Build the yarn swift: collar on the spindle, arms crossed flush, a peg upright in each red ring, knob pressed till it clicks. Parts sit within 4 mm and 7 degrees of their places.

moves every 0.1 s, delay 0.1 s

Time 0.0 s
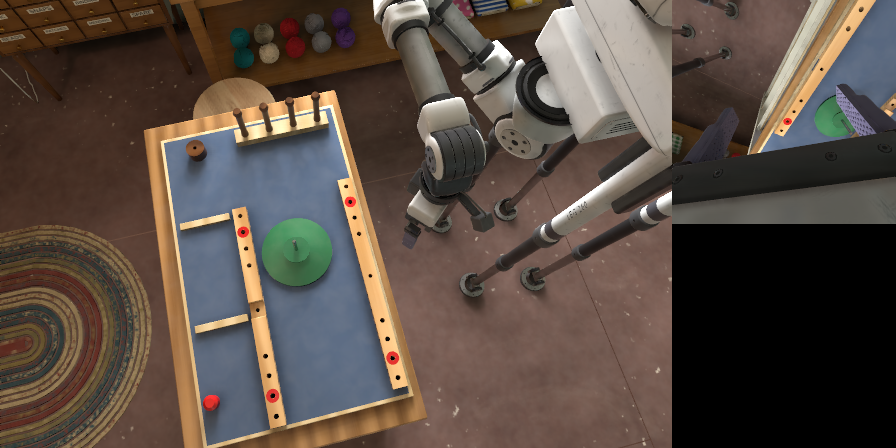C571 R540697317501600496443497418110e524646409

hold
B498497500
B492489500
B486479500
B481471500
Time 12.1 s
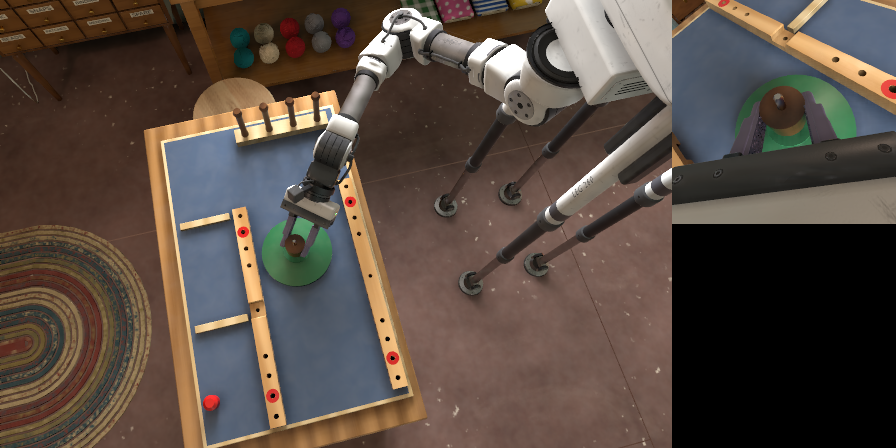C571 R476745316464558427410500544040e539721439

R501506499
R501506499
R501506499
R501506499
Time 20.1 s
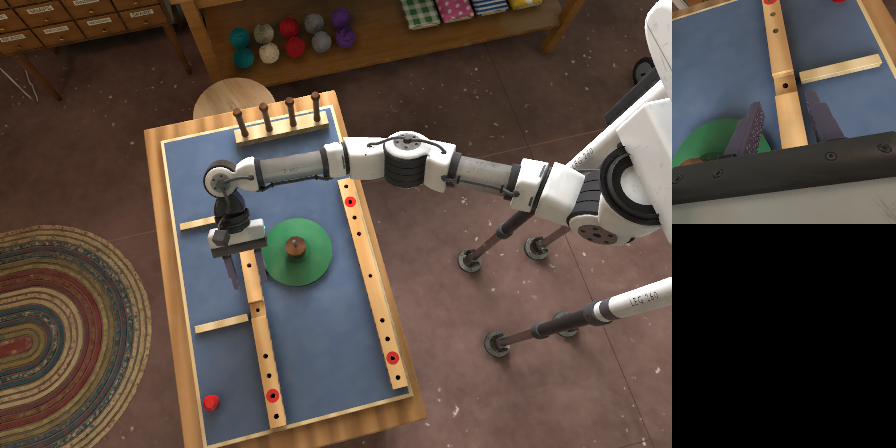C571 R454744296518562424403499477048e534706352

hold
R501508496
R501517493
R502523491
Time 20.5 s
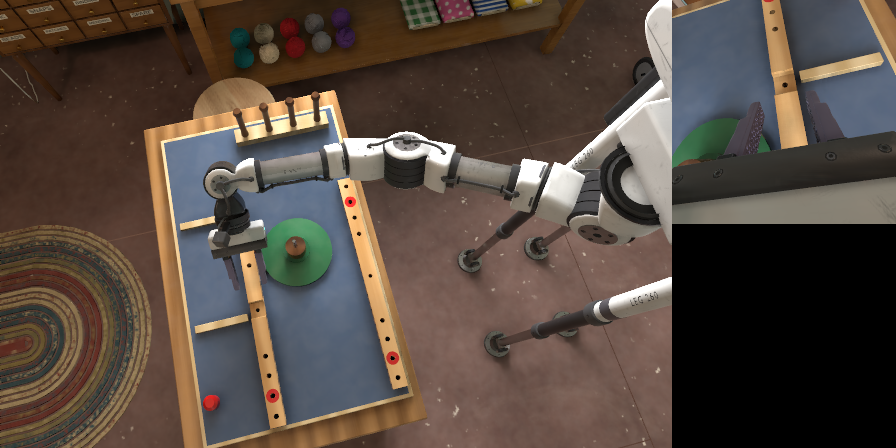C571 R455746296518562424403500476048e534706351

R502522491
R502518493
R501513495
R500506498
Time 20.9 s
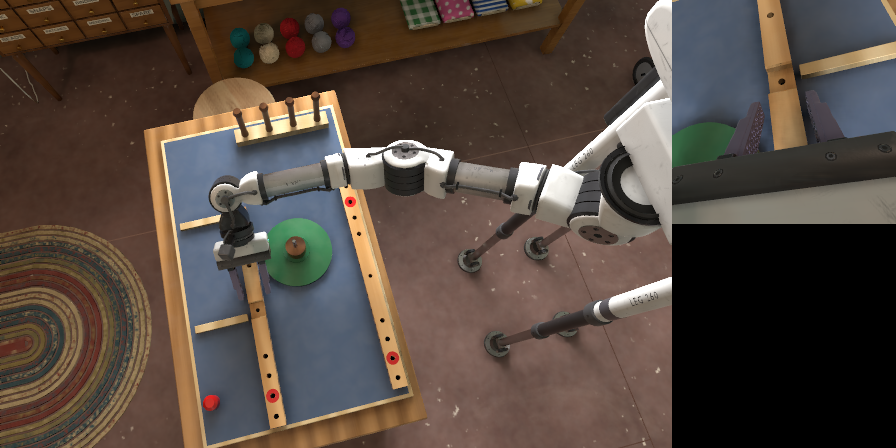C571 R455754292518562424403500476048e534711349

hold
hold
R500500500498500500494
R500501501497500500460
R500501501497500499460
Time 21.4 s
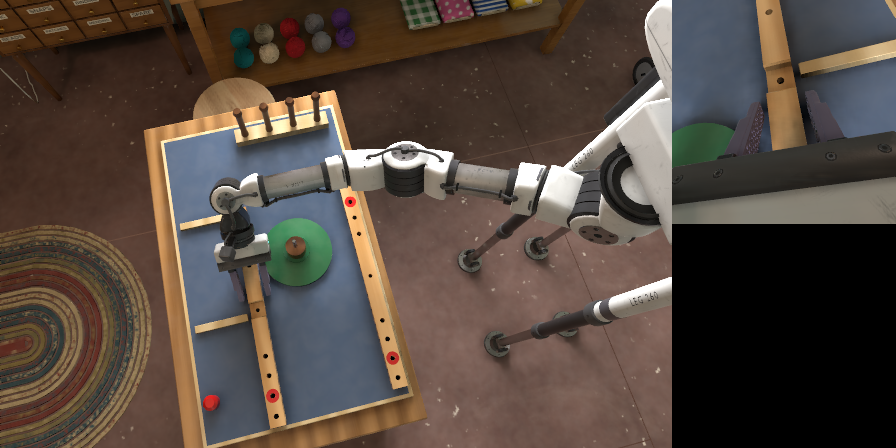C571 R455755292518562423403499476048e534711349

R500500500499500500460
R500500499500500500465
hold
hold
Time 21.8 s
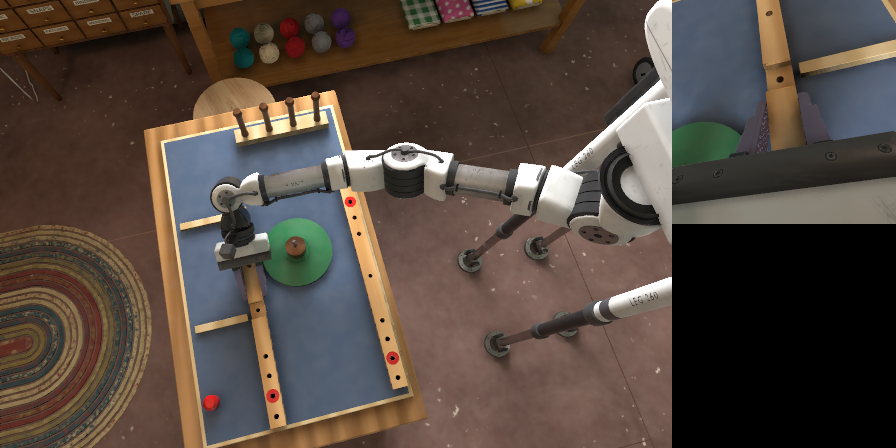C571 R455755292518560422403499477032e534712348

R500499500
R501491502
R504482506
R510473517
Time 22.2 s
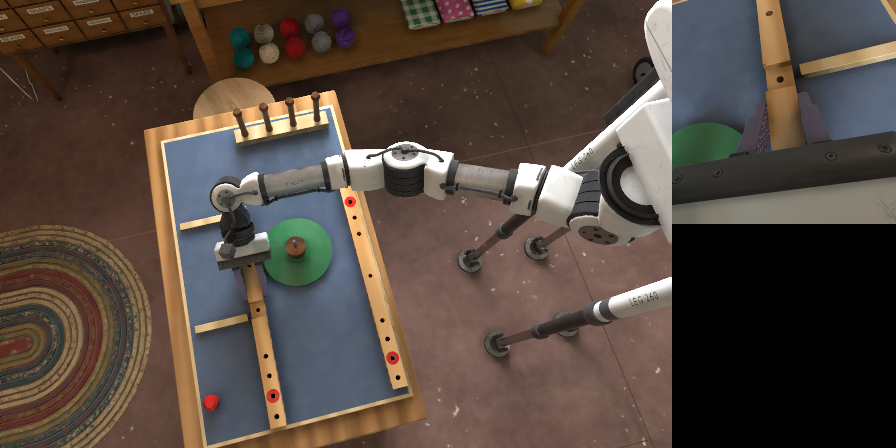C571 R455753292518560422403499476032e534712349

R516469528500500500500
R519468536
R521469538500500500500
R521471539500499500500
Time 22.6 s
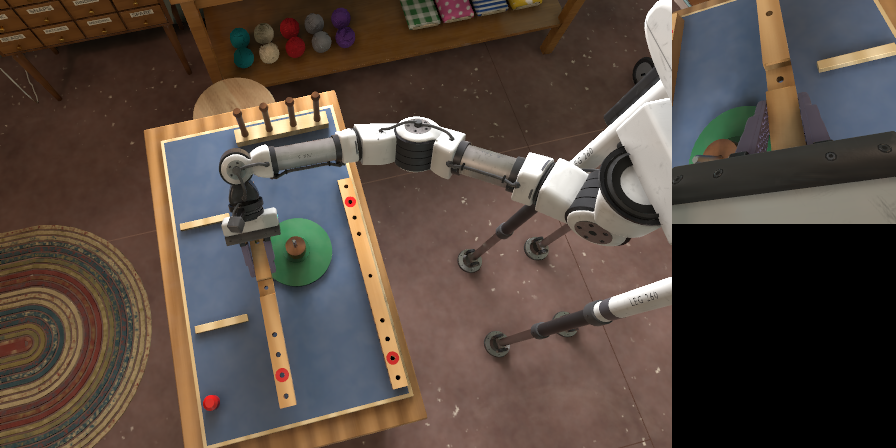C571 R462741304518561423403499477032e540710362

R522474539
R522480537501499500500
R522486532
R518493523
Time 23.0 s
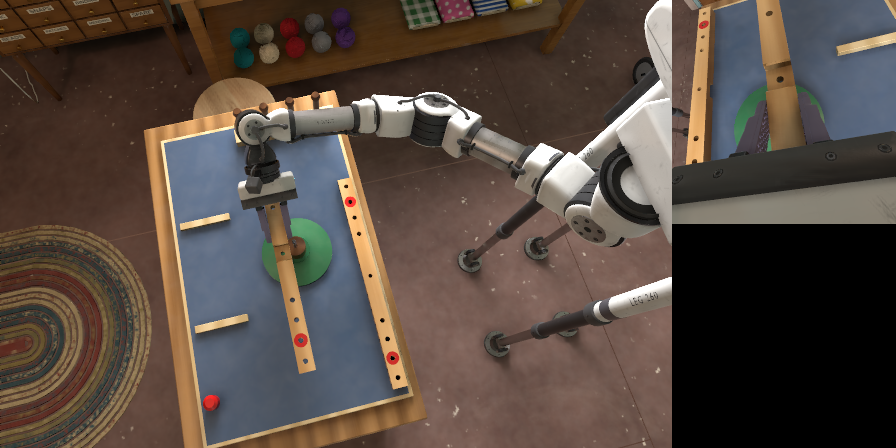C571 R471732320518562424403499476032e548708375

R513498515
R506501507
R502500503
hold
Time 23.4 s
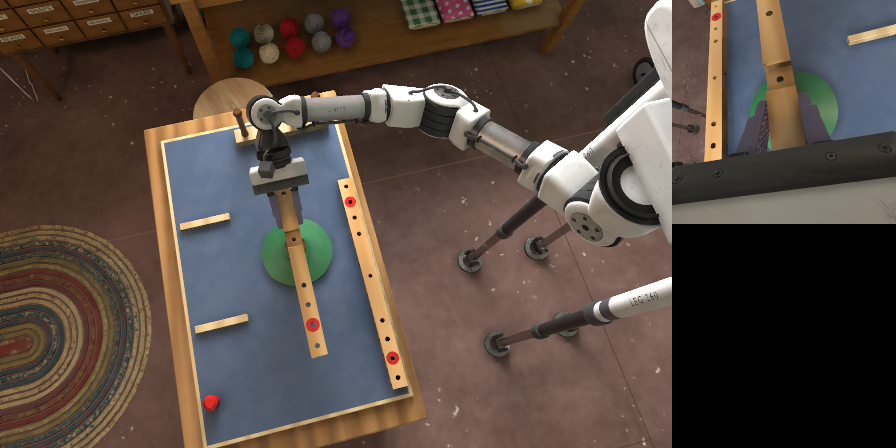C571 R476731325519562424403499476032e554709381

hold
R500500500499500499500
R499502501497500499500
R499504501
R499505501498500500500
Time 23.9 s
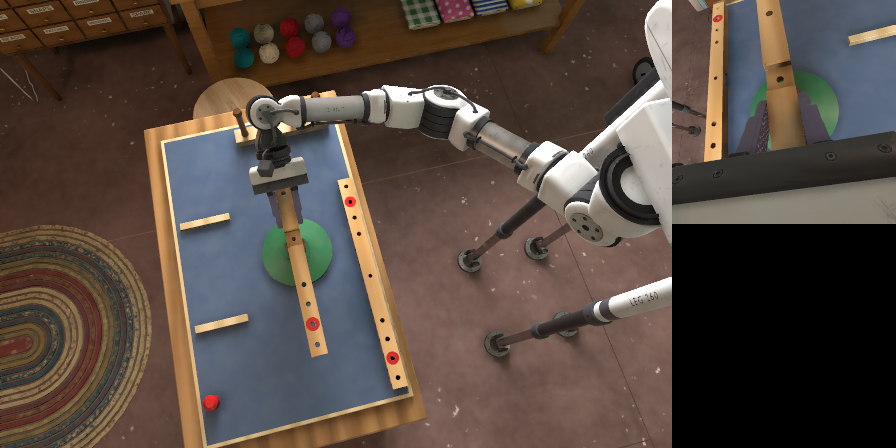C571 R476731326519560423403499476032e553709380

R499505500
R500505500
R500505500
R500506500
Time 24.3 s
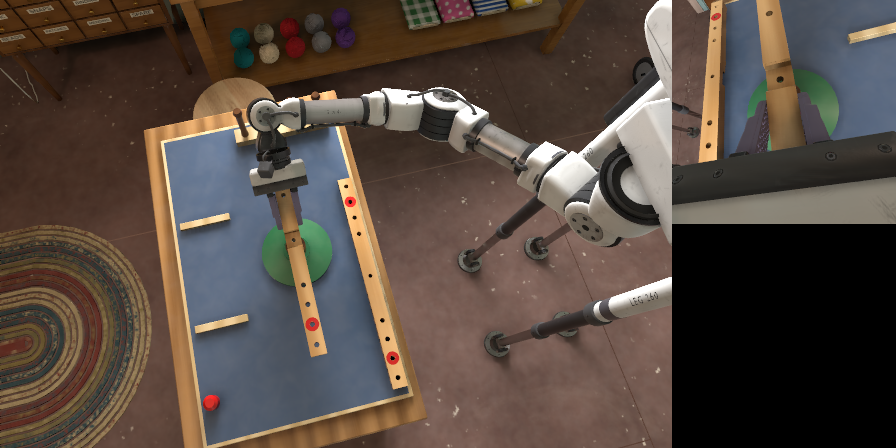C571 R475734326519560422403499476032e554711380

R500506500
R501506500
R501505500
R500505500
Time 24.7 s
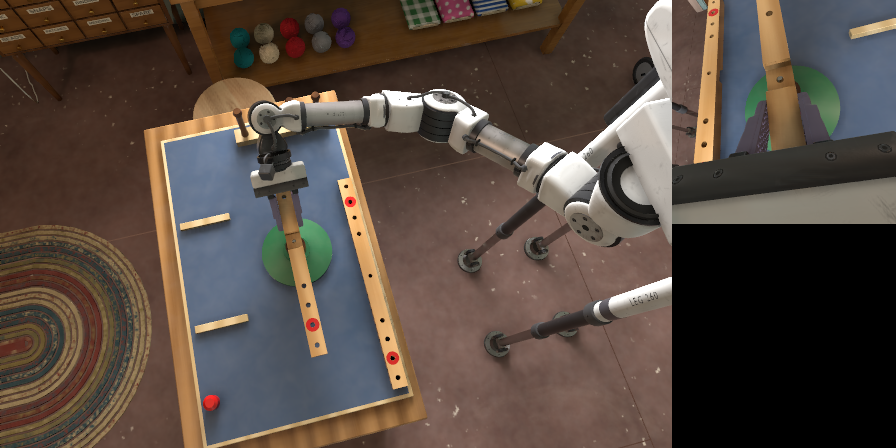C571 R475736326519560422403499476032e554712380

R500505500
R500506500
R500506500
R500505500
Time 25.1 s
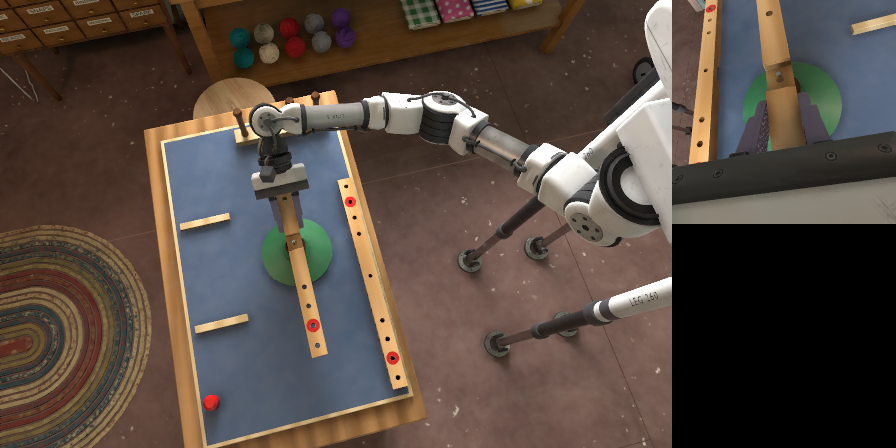C571 R475739326519560422403499476032e554713379

R500505500
R500506500
R500506500
R500505500
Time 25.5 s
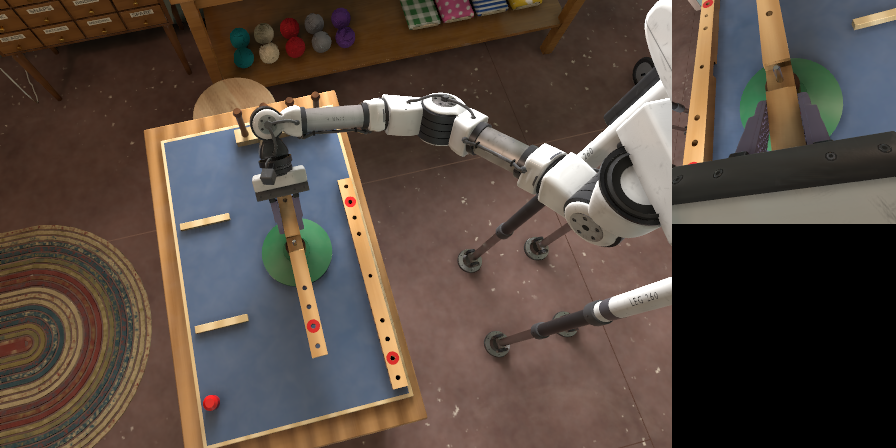C571 R475741326519560422403499476032e554714379

hold
hold
R500500500500500500500
hold
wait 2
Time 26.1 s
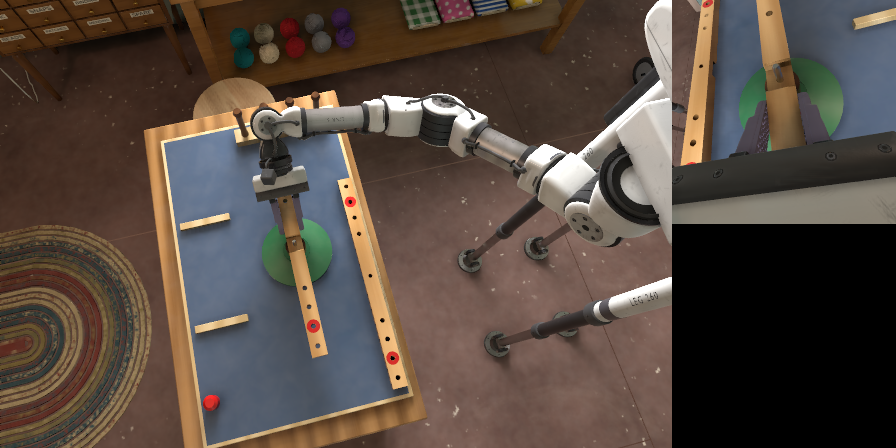C571 R475742326519559422403499475032e554715379

hold
hold
hold
hold
R500500500500500500516
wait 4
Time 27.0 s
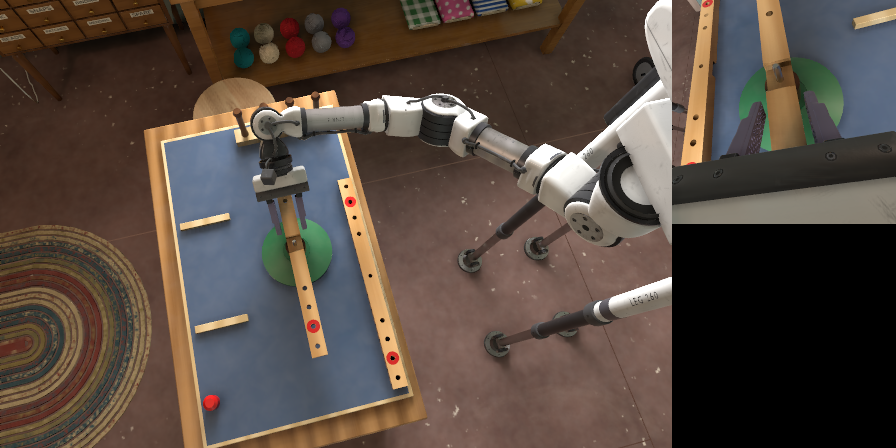C571 R475742326519559422403499476048e554715379

hold
R500492501501500500500
R501485502
R507479503
R514480501501500500500
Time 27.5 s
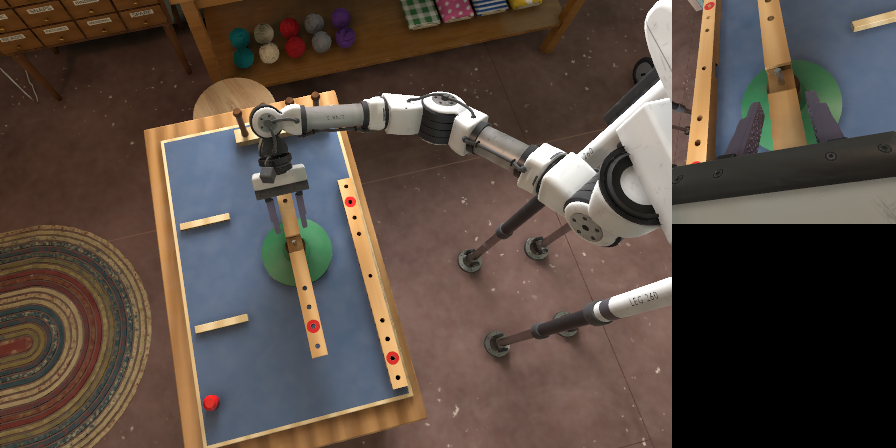C571 R475739326519560422403499476048e554713379

R525487497
R535497492501500500500
R543506489501500500500
R546510486501500500500
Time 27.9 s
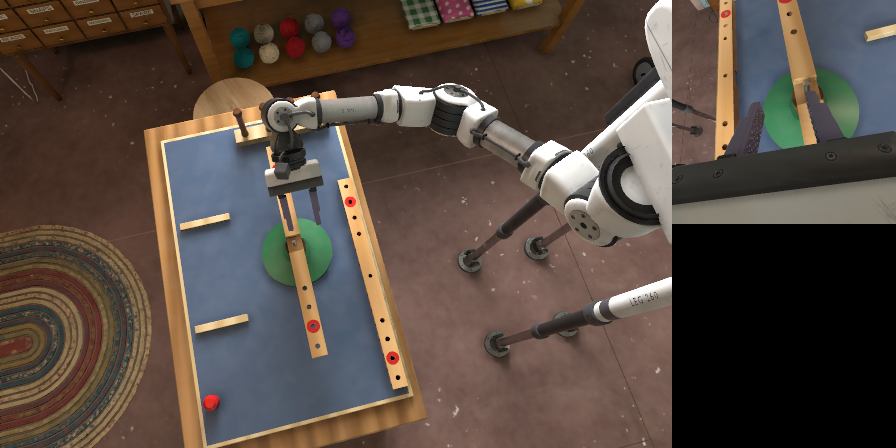C571 R485733325519561423403499476048e562715386

R547512485501500500500
R546513484502499500500
R541513485
R535514487501499500500
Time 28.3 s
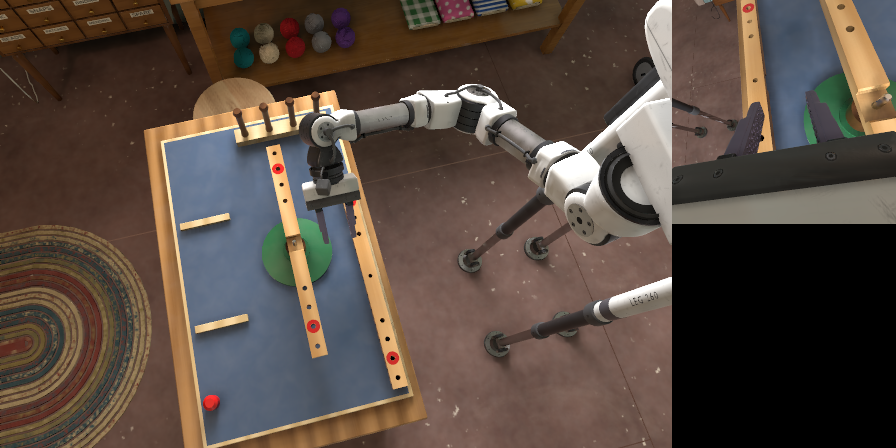C571 R504738319518563425403499476048e576724391

R525513491501500500500
R515510495
R507505498
hold
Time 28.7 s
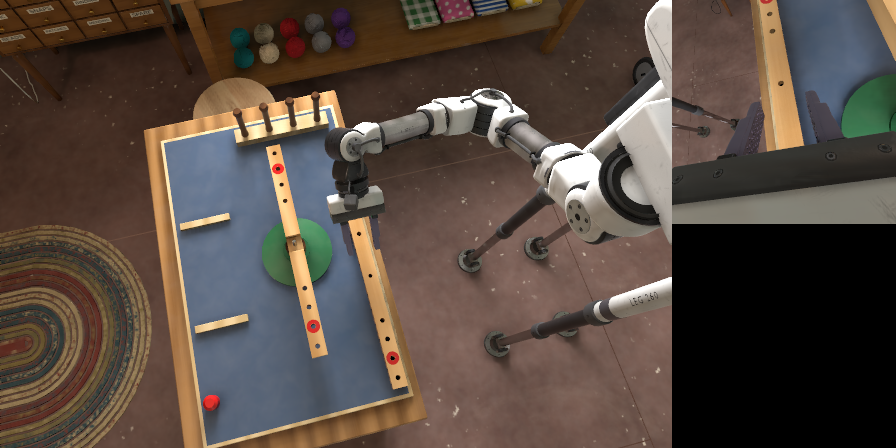C571 R515743315518564426403500476048e585729392

hold
hold
R501509498
R502518495
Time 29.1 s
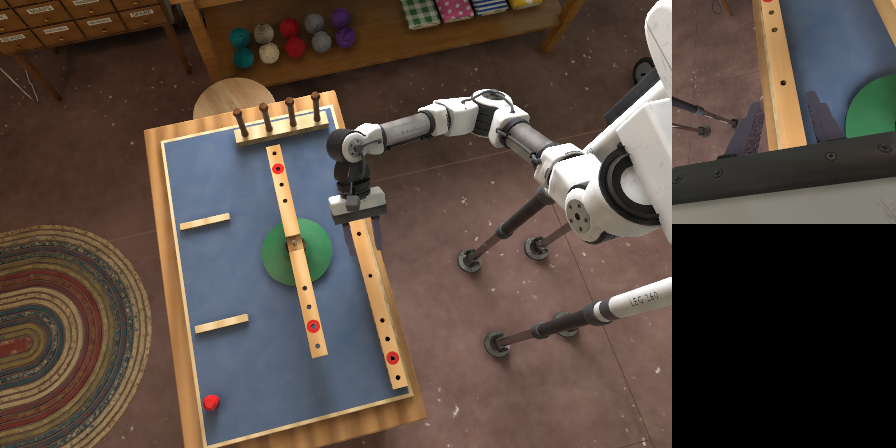C571 R515744315518564426403500476048e585730392

R502523492
R502523492
R502519494
R502513497
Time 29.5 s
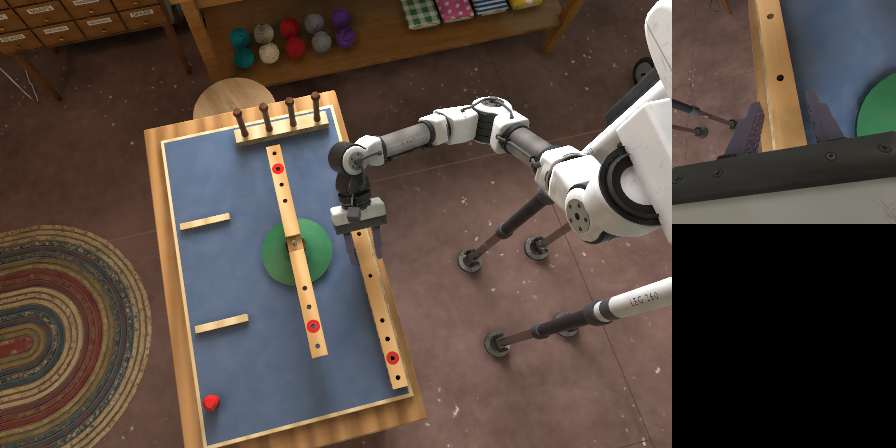C571 R516753312519564426403500476048e587734390

R501506498
hold
hold
hold
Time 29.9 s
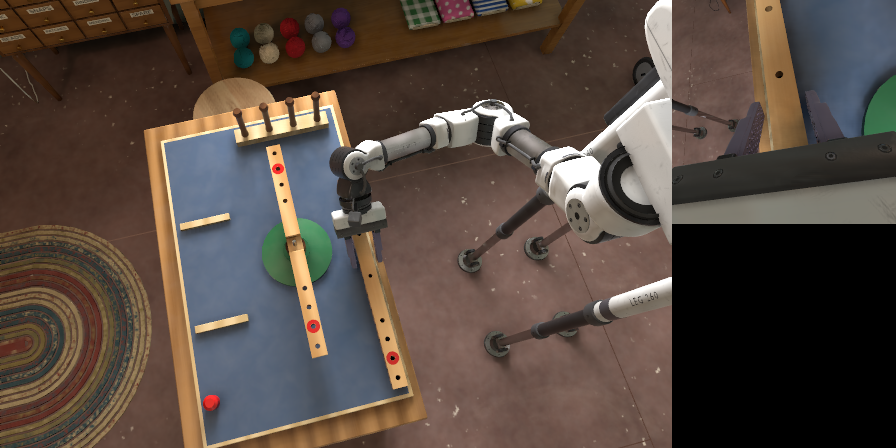C571 R517755311519564426403500476048e588736389

R499500500500500501460
R500500500500500501460
R500500500500500500460
hold
R500500500500500500462
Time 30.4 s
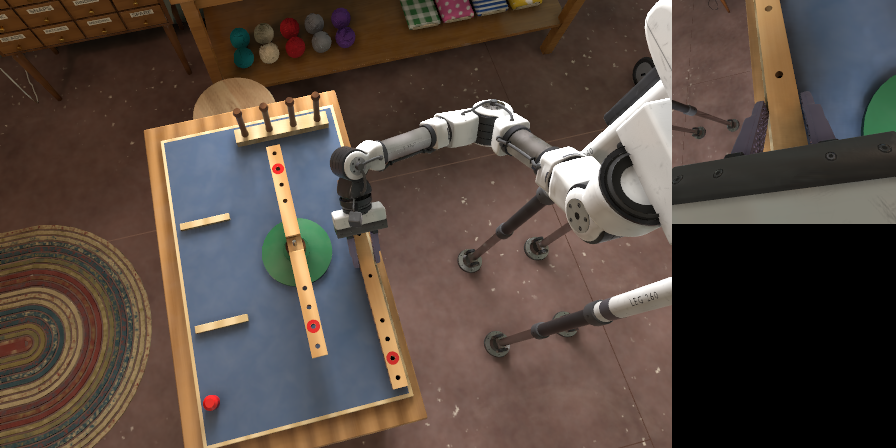C571 R517755311518564426403499476032e588736389

hold
R500498500
R499489500500501500500
R497477500500503500500
R493466501500508500500
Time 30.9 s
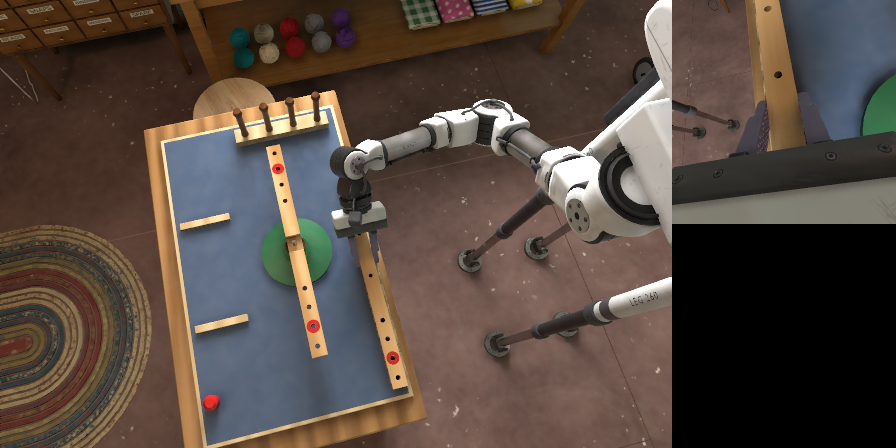C571 R517754311518565426403499476032e588735390

R489461501499514500500
R487464501499518500500
R486471501499519500500
R485478501499519500500
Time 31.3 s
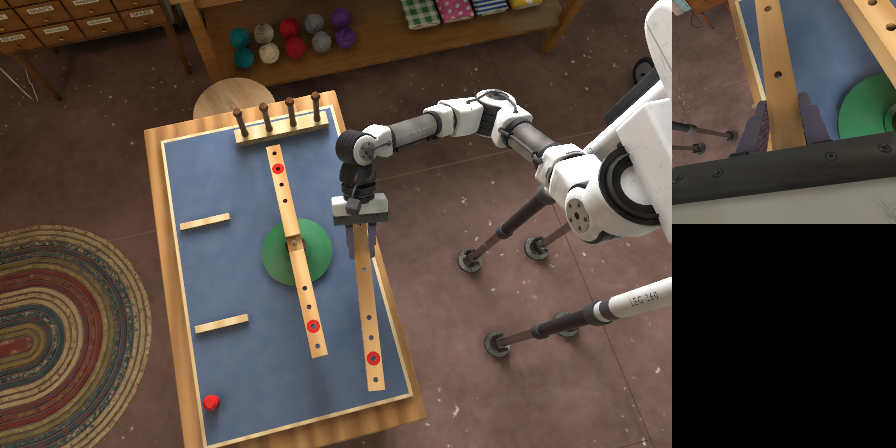C571 R513740311504565424400499494032e588730393

R485482502499519500500
R486485502500519500500
R486488502500519500500
R486491503499519500500
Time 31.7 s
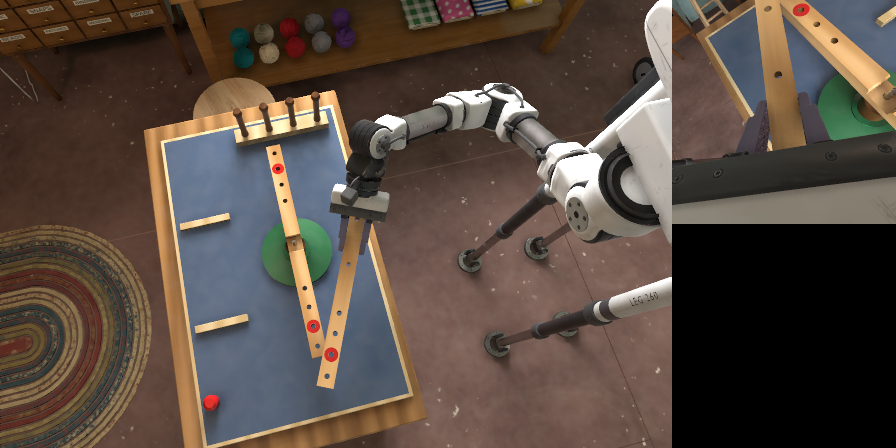C571 R506731312481565426403499525032e591727396

R486494503499519500500
R487496503499519500500
R488498503500519500500
R488501504500519500500
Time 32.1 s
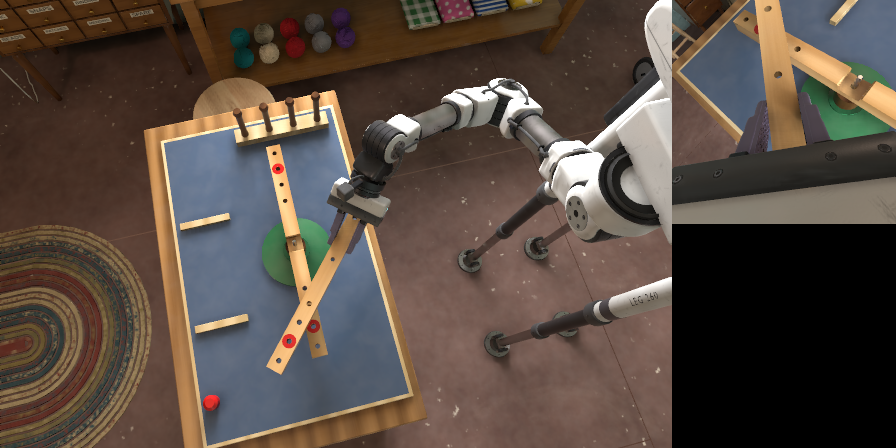C571 R501729313463565433412500548032e593726397

R487502505499519501500
R487503505499519501500
R488504504500519500500
R488504504500519500500
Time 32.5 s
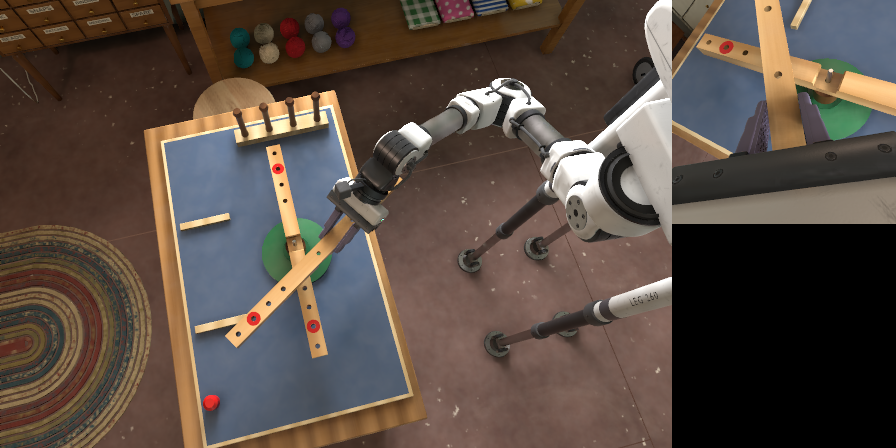C571 R495730315444564448432500573032e594727397

R488503505499519500500
R488502506499519500500
R488500506500519500500
R489499505500517500500
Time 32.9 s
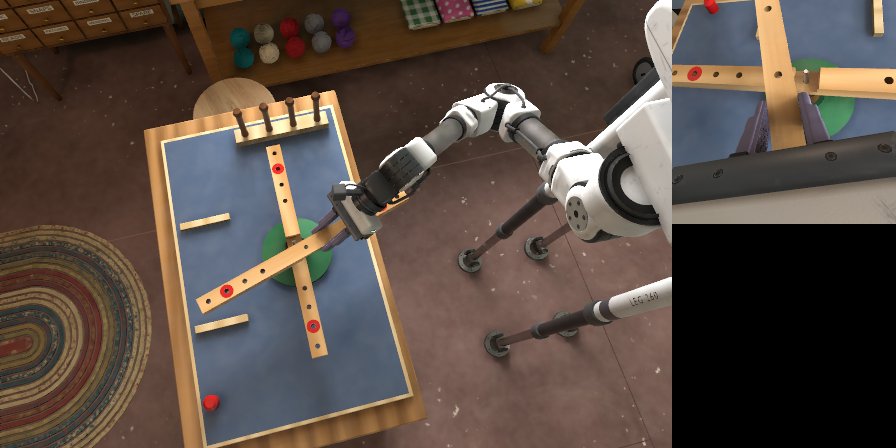C571 R490732317433565463452500587032e592729395

R490497505500515501500
R492497504500512501500
R495497503500508501500
R497498502500504500500
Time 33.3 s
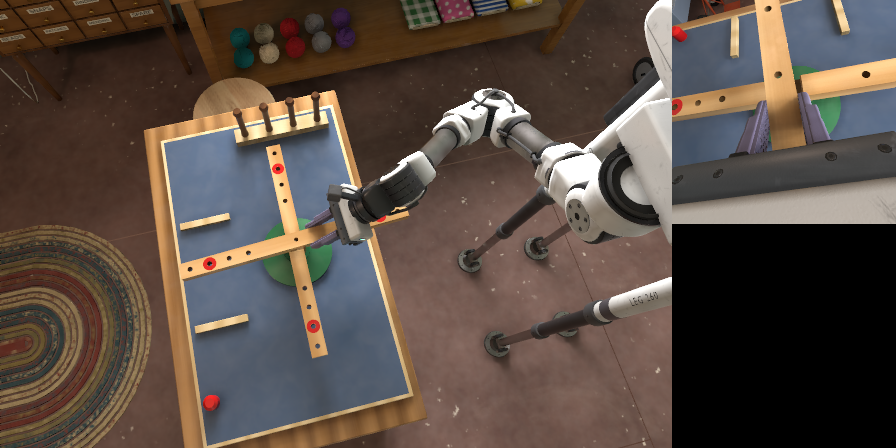C571 R486731319427564479472500596032e586730392

hold
hold
hold
R500501501
R499502501
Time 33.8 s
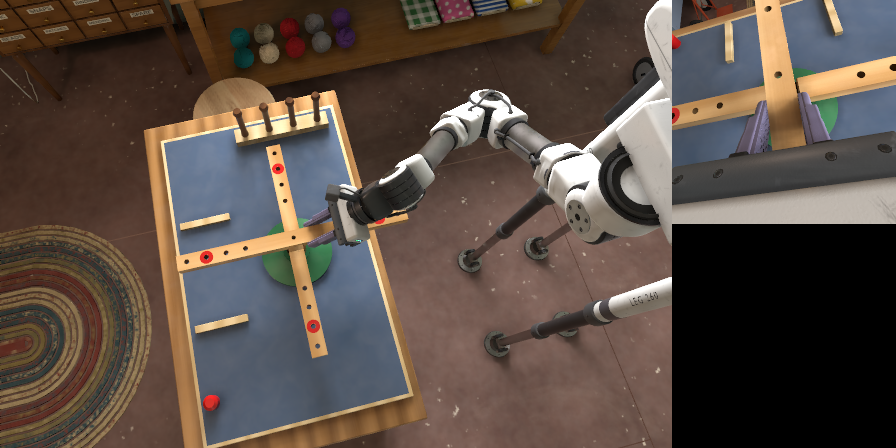C571 R485731320426565481476500597032e584730392

R498504501501500500500
R499505500
R500505500
R500505500
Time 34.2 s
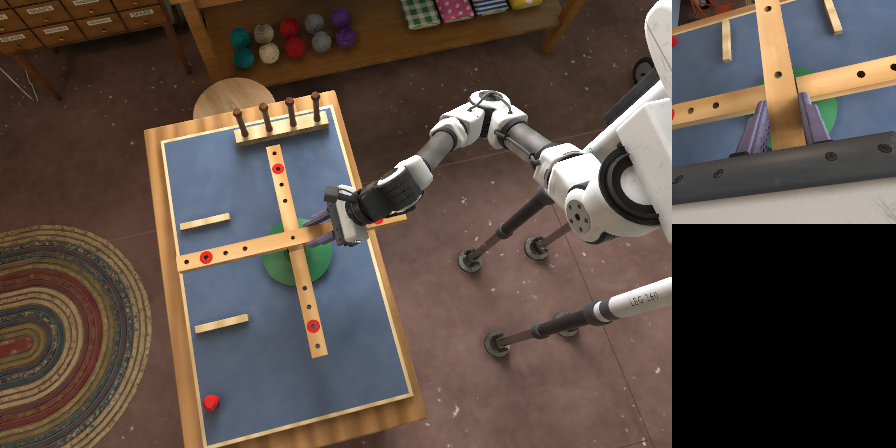C571 R485732320426565482476499597032e584730392

R500505500
R500506500
R500505500
R500505500
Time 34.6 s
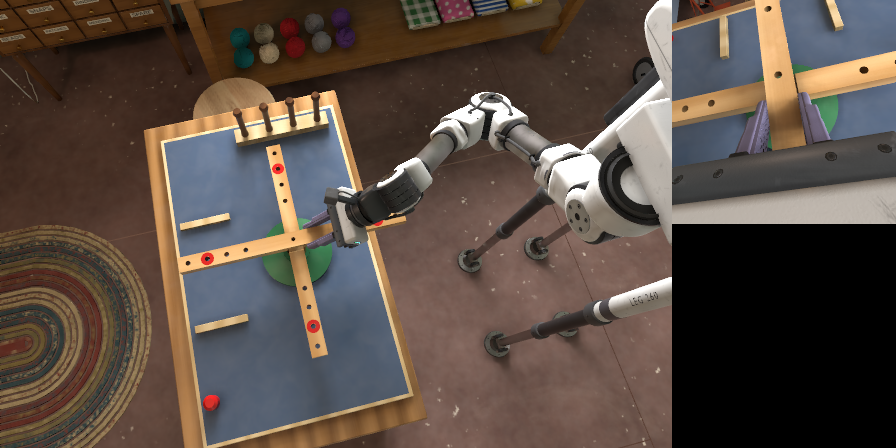C571 R485735320426565482476499597032e586732391

R501505500
R501506500
R500505500
R500506500
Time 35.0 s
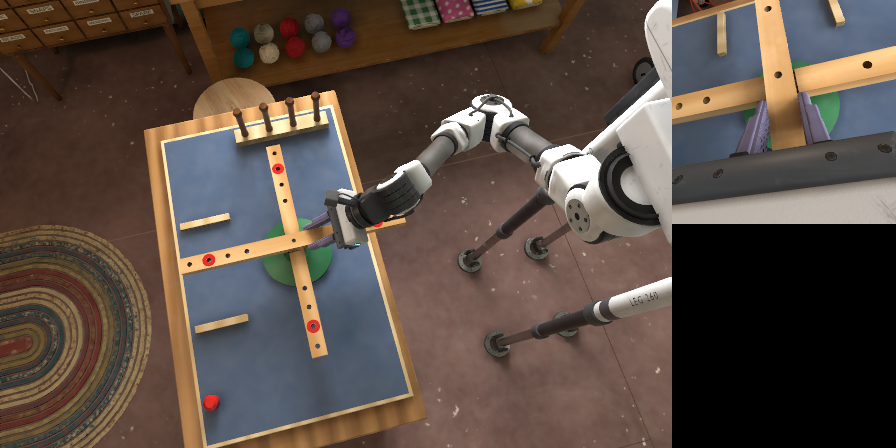C571 R485737320426565482476499597032e587733391

R500506500
R500505500
R500505500
R501505500
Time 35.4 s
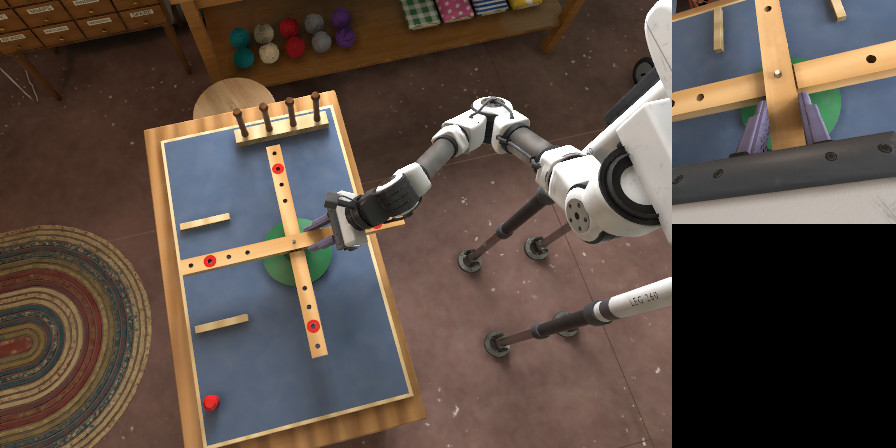C571 R485740320426565482476499597032e588734390

R500506500
R500505500
hold
hold
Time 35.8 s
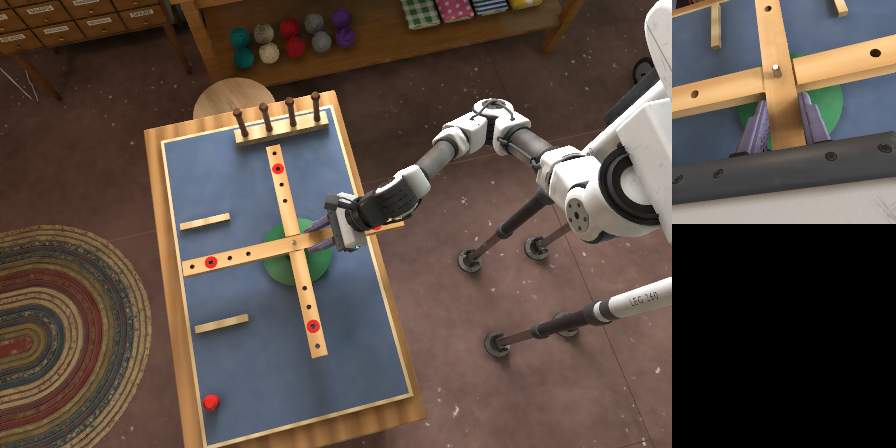C571 R485742320426565482476499597032e589736390

R500501500500500499516
R500502500
hold
hold
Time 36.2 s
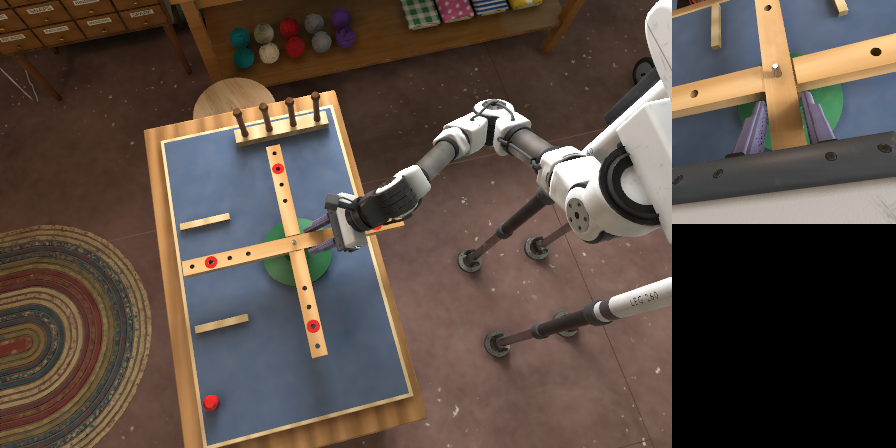C571 R485742320426565482476500597044e589736390

hold
hold
R505491500
R510483502
R514479515500500501500
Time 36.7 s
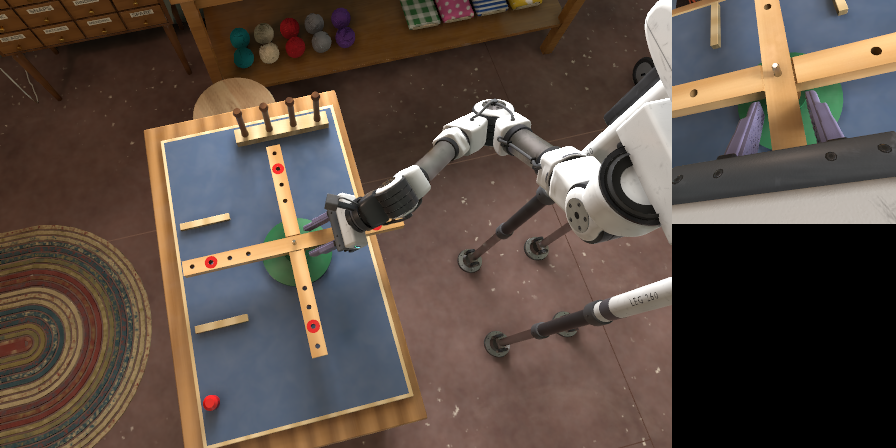C571 R485742320426565482476500597048e589735390

R514482526499500501500
R509488521e520505503
R503496508e507516492
Re500522485
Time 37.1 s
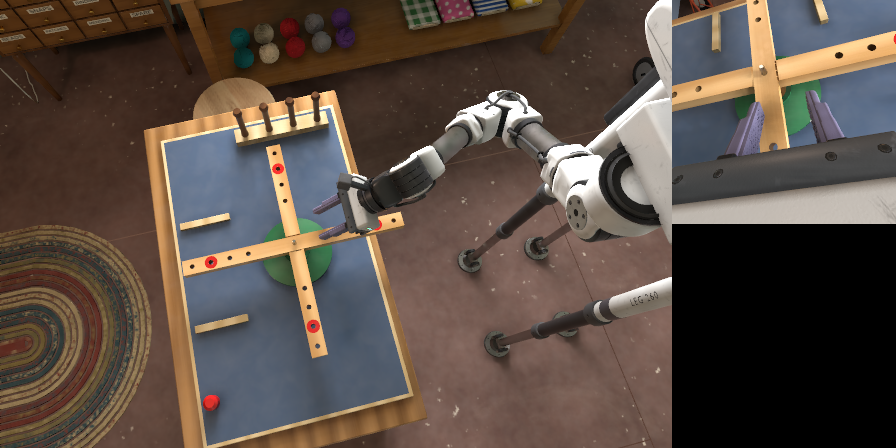C571 R491734328425564481476500597048e596736392

R501501506500500501492e505519488
R506498527e522510498
R509497547e536503506
R511499556500500501500e542499507
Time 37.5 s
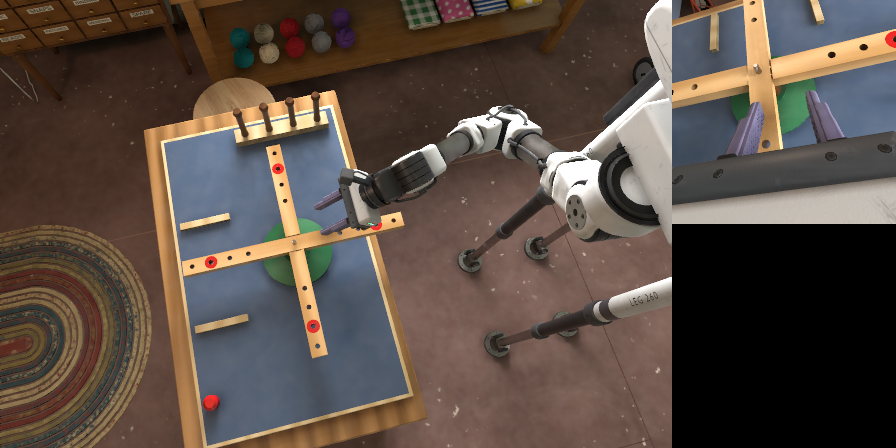C571 R491734332425563481475500597048e599741389

R511501556
R511503557500500501500
R510504557
R510505556499500501500
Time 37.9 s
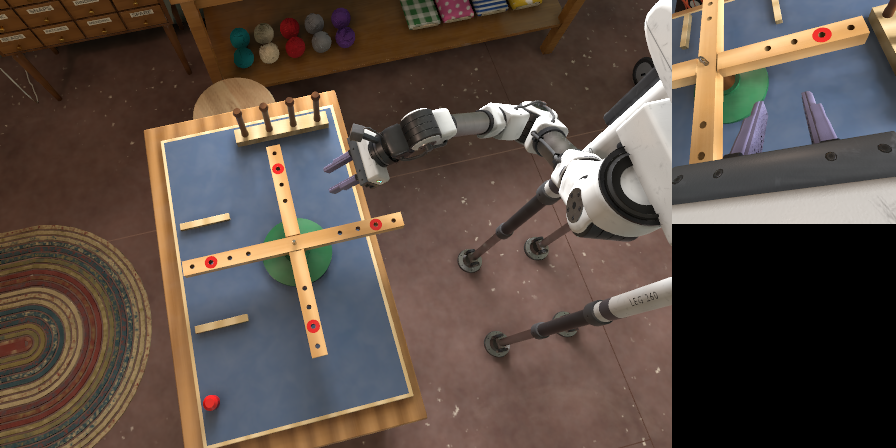C571 R496734355424562481475500597040e616740392

R509505556e523502496
R508505557500501502500e511515487
R506506556e500521483
R502508554500500501500e496511492
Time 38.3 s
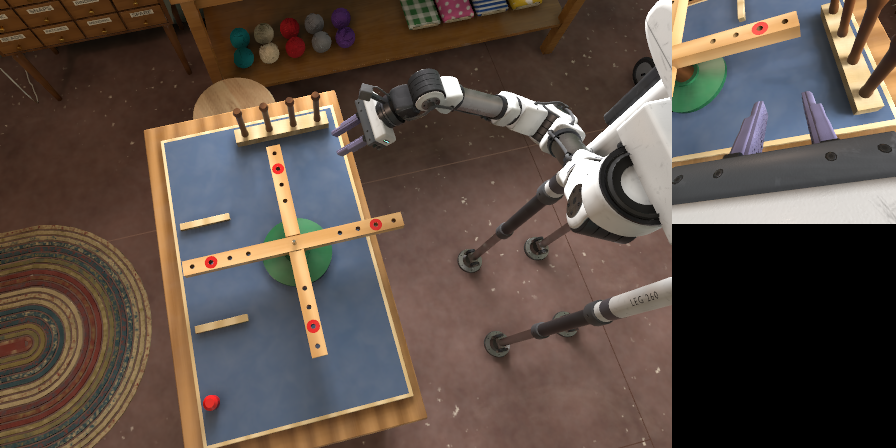C571 R500736378423560480476500597040e626742389

R495509550
R484508539500500501500
R475508526
R470507511
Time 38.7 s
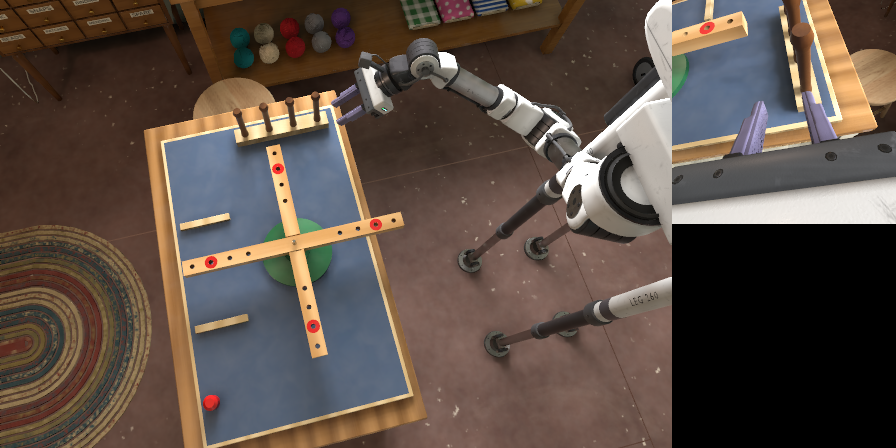C571 R498739399422559480475500597040e623743389

R471506502500501501500
R477504497
R485502496
R493500498
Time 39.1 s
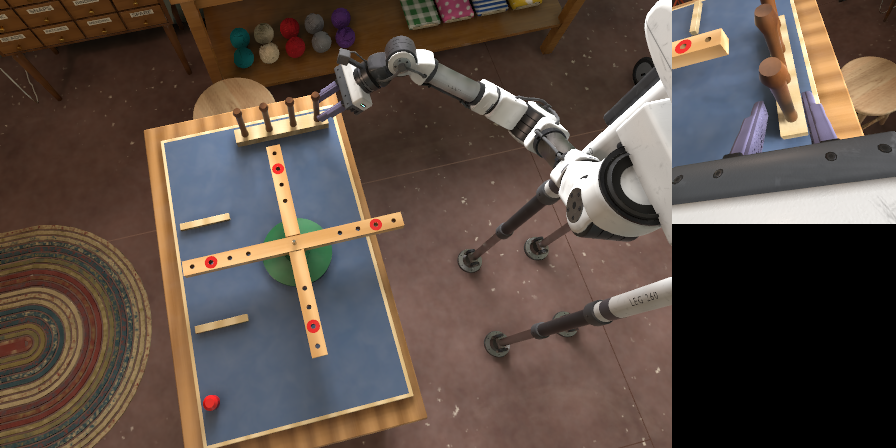C571 R486742401421558480476500597040e613741391

R498500499
hold
hold
R498500501500500500485
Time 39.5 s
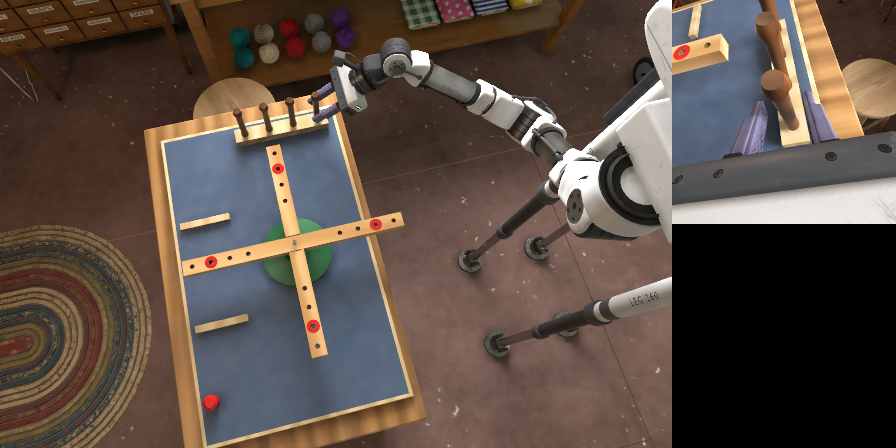C571 R485742401421558480476500597040e613740391

R497500502501500500460
hold
hold
hold
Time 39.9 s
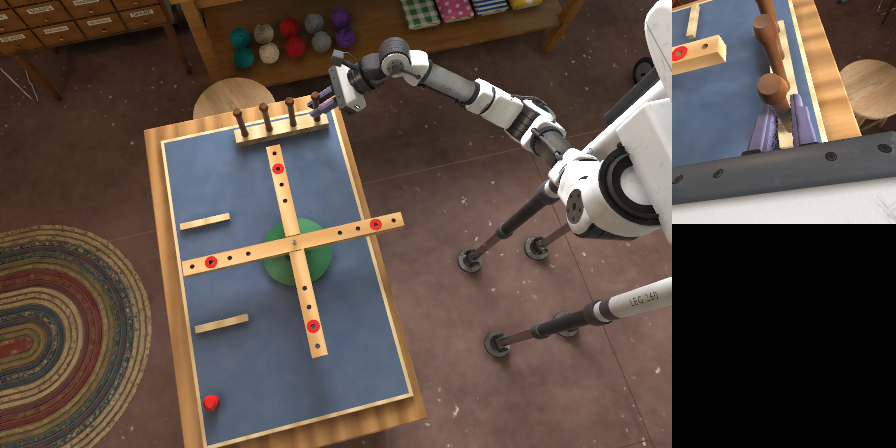C571 R484742401421558481476499597014e612740392

R500499500
R500490500
R500480498
R500474490500499500500
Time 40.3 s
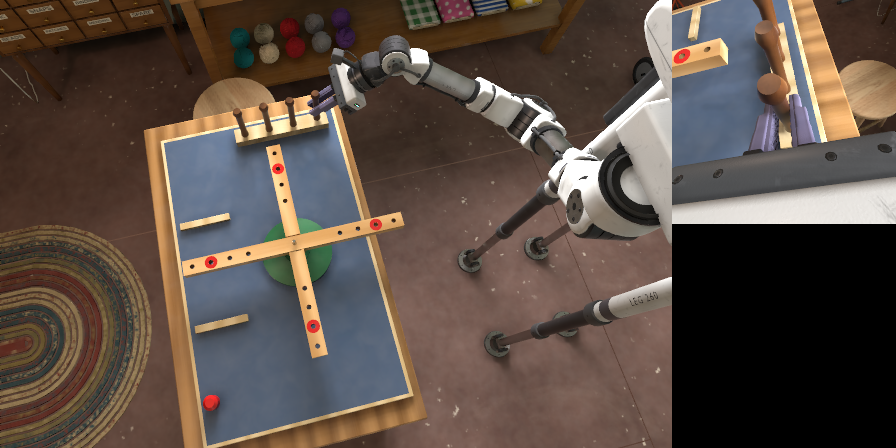C571 R484739401421558481476499597013e612739392

R500473480499498500500
R500476465499497500500
R501481452500496500500
R500486445500496500500
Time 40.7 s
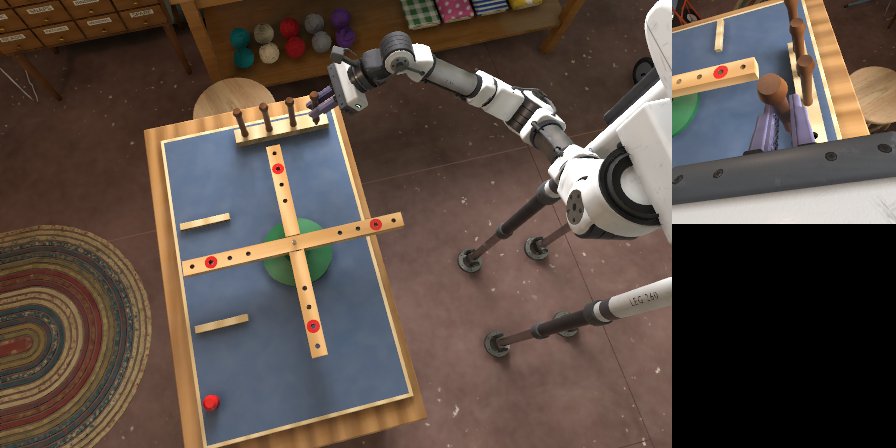C571 R484729390422558478473500596013e611736395

R500488443500495500500
R500491442500495500500
R500492442500495500500
R499493442499495500500
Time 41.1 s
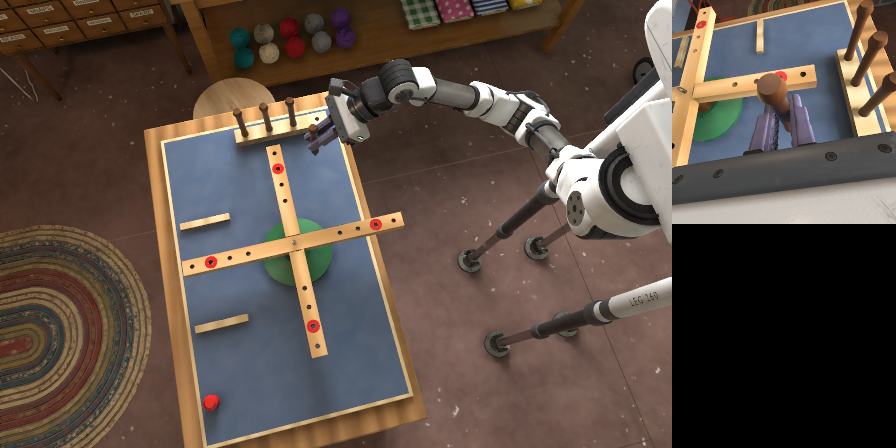C571 R484724367423559474467499594013e607736394

R499493443500495500500
R499495442500495500500
R499495442500495500500
R499495442499495500500
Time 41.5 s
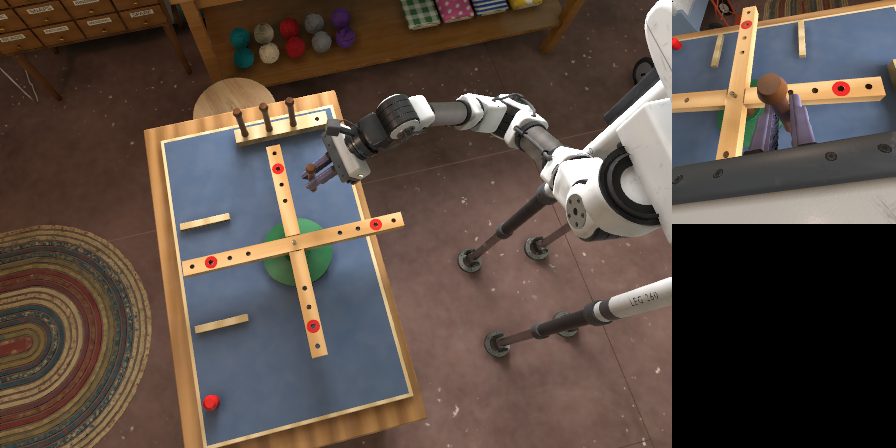C571 R484722343426559468460500592013e599736393

R498496442499495500500
R498497442500495501500
R498497442500495501500
R498498442500495500500
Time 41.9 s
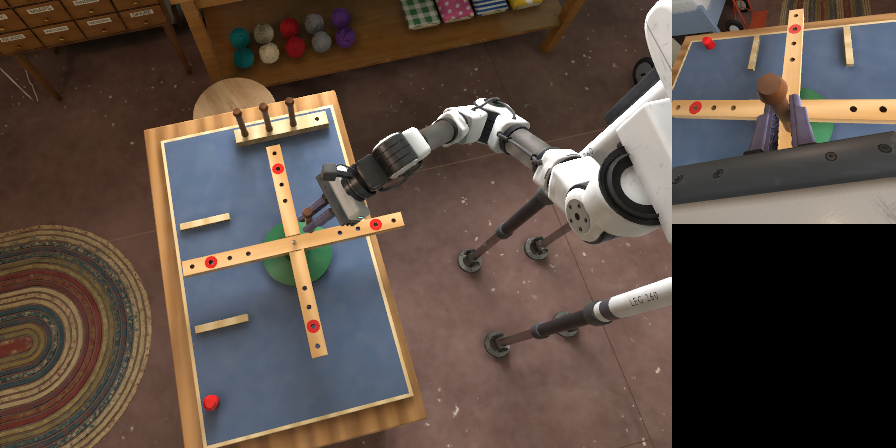C571 R483720319428558463454500589013e587734390

R499499442500495500500
R499500442500495500500
R500501443499495500500
R501503447499496500500
